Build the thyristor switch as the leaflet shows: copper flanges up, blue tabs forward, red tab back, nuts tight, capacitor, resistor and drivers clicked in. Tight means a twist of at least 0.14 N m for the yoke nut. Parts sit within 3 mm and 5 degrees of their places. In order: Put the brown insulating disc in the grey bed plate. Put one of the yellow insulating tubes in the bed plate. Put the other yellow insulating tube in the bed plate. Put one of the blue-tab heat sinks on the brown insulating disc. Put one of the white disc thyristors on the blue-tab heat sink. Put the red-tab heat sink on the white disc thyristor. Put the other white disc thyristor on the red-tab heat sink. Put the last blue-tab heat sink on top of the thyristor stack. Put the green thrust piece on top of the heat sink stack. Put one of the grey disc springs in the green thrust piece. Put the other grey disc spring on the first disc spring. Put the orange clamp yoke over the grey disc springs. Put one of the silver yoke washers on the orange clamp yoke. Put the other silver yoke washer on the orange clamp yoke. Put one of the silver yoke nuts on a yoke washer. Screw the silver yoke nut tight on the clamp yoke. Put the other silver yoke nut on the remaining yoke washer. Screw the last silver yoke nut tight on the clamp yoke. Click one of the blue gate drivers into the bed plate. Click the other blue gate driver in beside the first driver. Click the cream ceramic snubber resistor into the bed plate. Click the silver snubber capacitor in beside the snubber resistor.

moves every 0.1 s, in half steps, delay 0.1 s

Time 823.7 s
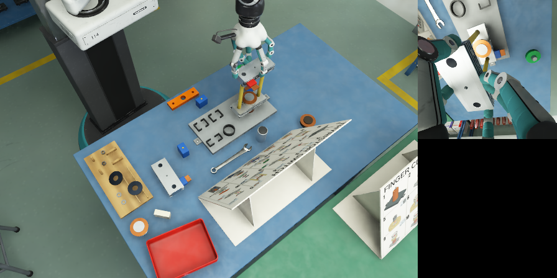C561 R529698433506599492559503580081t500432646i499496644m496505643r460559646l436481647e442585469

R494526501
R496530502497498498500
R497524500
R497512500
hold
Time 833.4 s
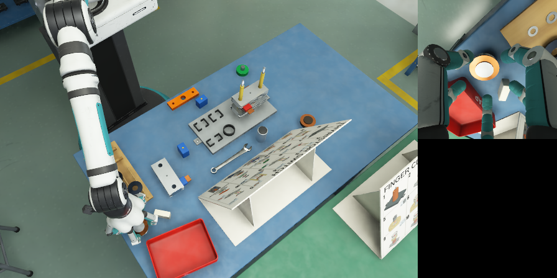C561 R443742315504600503584495554072t500456647i542486647m526536646r474536647l458486647e417639403

hold
hold
R500498503
hold
hold
R503498502
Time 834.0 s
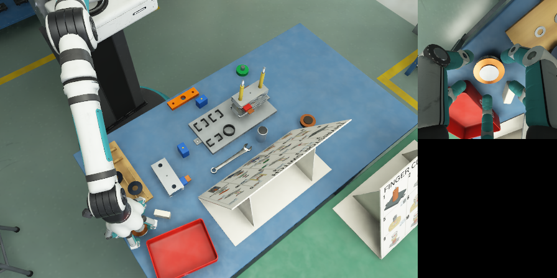C561 R443743314504600503585495553072t500456647i542486647m526536646r474536647l458486647e417639403

hold
hold
hold
R499518504
R501538506
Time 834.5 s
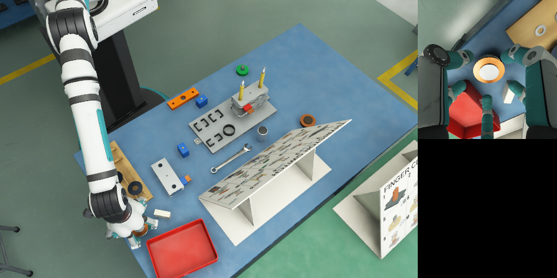C561 R443744314504600503585495553072t500456647i542486647m526536646r474536647l458486647e417640403

R500542503
R500532503
R500518503
R499502502
hold
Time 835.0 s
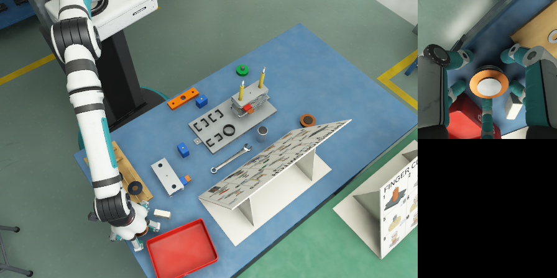C561 R444752314504600503585495553072t500456647i542486647m526536646r474536647l458486647e417645402

Rt500502500i498501500m499499500r501498500l502501500
Rt500505500i495502500m497496500r503496500l505502500
Rt500505500r503496500l505502500
Rt500505500i495502500r503496500l505502500
R500498503t500505500i495502500m497497500r503496500l505502500
Rt500505500i495502500m497497500r503496500l505502500
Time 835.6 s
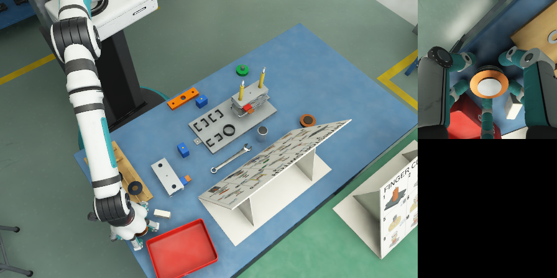C561 R444752314504600503585495553061t500462647i536488647m523532646r477531647l464488647e417645402

Rt500505500i495501500m497497500r503496500l505501500
Rt500505500i495501500m498496500r502498500l506501500
Rt500505500i495501500m498496500r500500499l506501500
Rt500505500i495502500m498496500l505502500
Rt500505500i495502500m500501500l501501500
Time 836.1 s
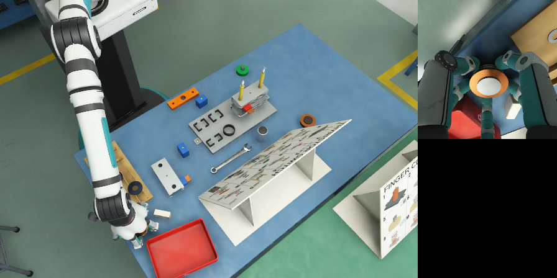C561 R444752314504600503585495553051t500470647i530490647m521528647r479529647l470490647e417645402

Rt500505500i499500500
Rt500503499i495502498m496495498r503496499l507502497
Rt500508496i486504493m490486494r509488495l516505493
Rt500513493i478507489m486479490r514482491l524507488
Rt500515492i477507488m485479489r514481490l525508487
Rr513482491l524508488
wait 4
R499496502
hold
hold
R499472504
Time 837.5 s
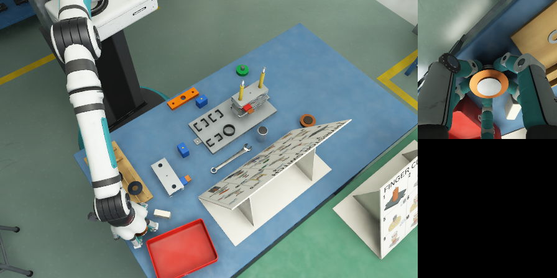C561 R444752314504600503585495553046t500474646i527491646m520527646r480527646l473491647e417645402

R505448509498502499500
R521428529498510499500
R538420552500518500500i478508488l523509488
R553420572499526502500
R564430585499530502500
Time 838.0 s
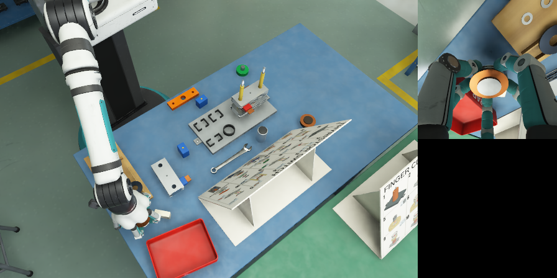C561 R448739320505600502588495547046t500474646i527491646m520527646r480527646l473491647e419629406

R568436588500532500500
R567438587501532498500
R567438587501532498500
R567436587501532498500
R567436587500534500500
